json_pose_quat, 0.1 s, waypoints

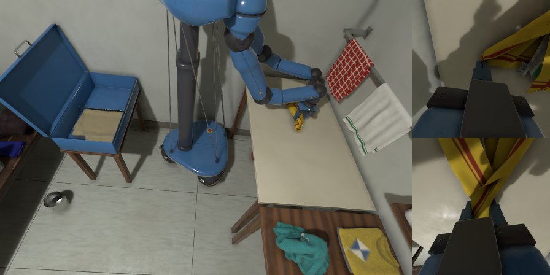R 586 -111 310, 0 1 -100, 100 -1 0, 38. L 694 40 314, 36 -2 -93, -93 1 -36, 2. Base. Camera -56 -966 1215, 6 58 -81, 99 3 10
{"right": {"position": [0.586, -0.111, 0.310], "rotation": [0.002, -0.709, -0.705, -0.003], "gripper": 0.038}, "left": {"position": [0.694, 0.040, 0.314], "rotation": [0.126, -0.689, 0.700, -0.136], "gripper": 0.002}, "base": [0.000, 0.000, 0.000]}

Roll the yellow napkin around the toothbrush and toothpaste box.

{"right": {"position": [0.586, -0.113, 0.307], "rotation": [-0.001, -0.710, -0.704, -0.004], "gripper": 0.030}, "left": {"position": [0.683, 0.036, 0.314], "rotation": [0.134, -0.691, 0.697, -0.134], "gripper": 0.000}, "base": [0.001, 0.000, 0.000]}
